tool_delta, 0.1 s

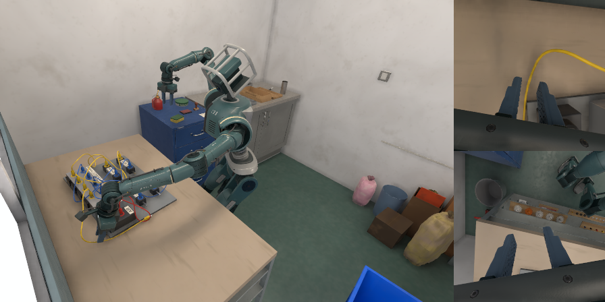R -324 554 1432, -3 100 -1, 94 2 -34, 40. L -407 769 591, -32 94 -10, -52 -9 85, 24. Base. Camera 817, 4 52 85, 100 -8 0

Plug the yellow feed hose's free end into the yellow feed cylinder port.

R500500500 L497502511500500501498 B500500500
